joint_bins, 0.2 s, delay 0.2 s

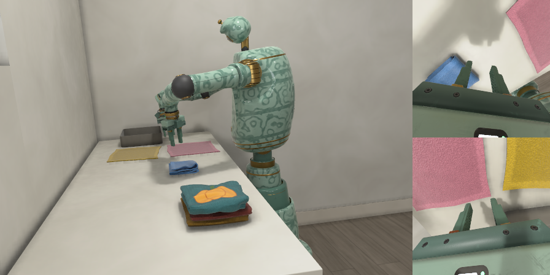R joints 70 32 -71 82 108 -117 -18, 520 -205 875, -8 -4 -100, 97 23 -9, 40. L joints 93 41 -104 113 -119 86 7, 413 149 905, -6 -10 -99, -63 -77 11, 39. Torso joints 332. Base. Camera 102 1774 1282, 10 -97 -22, -99 -9 -6

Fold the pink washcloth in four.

128 128 128 128 128 128 128 92 127 107 126 110 131 126 104 90 128 128 128 128
